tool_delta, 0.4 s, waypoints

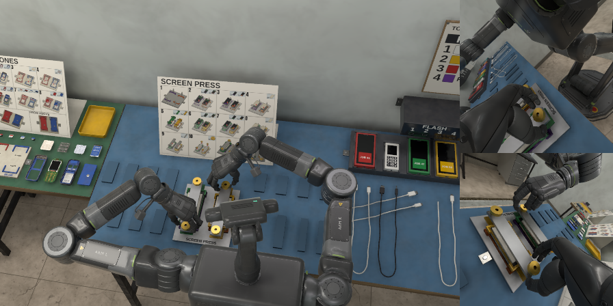R -106 1566 965, 0 100 0, -97 0 -25, 41, tips 15 19 125, 23 75 126, 6 75 125, -10 40 66, -21 39 59. L -236 1564 813, 0 100 0, -94 0 35, 42, tips 15 -19 124, 24 -75 125, 6 -75 125, -10 -41 65, -21 -39 60. Base. Camera 1635, -5 82 57, 100 6 0

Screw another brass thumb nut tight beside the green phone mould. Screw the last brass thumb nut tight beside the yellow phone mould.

R500498500500500500499t500500500i500499500m500501501r500500500l500500500 L500499500500500500499t500500500i500501500m500500501r500500500l500500500 B500500500
